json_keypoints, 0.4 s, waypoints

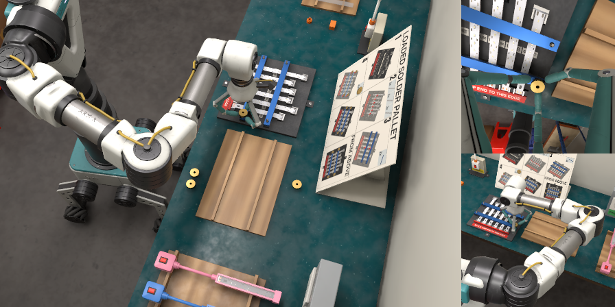R 550 -44 10, 1 0 -100, -36 -93 0, 30, tips 0 -22 167, 19 11 167, -18 11 167. Base. Camera 674 -793 1253, -10 45 -89, 99 15 -4
{"arm": {"points": [549.0, -44.5, 129.9, 558.9, -20.9, 10.0, 541.0, -67.8, 9.8], "thumb": [0.0, -22.1, 167.3], "index": [18.7, 10.7, 166.9], "middle": [-18.2, 10.5, 167.0]}, "base": [0.0, 0.0, 0.000]}

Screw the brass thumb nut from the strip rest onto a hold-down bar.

{"arm": {"points": [549.3, -44.4, 129.7, 566.0, -32.1, 9.8, 534.1, -57.0, 9.7], "thumb": [0.0, -16.6, 167.4], "index": [12.1, 7.4, 167.3], "middle": [-17.8, 9.8, 167.1]}, "base": [0.0, 0.1, 0.000]}
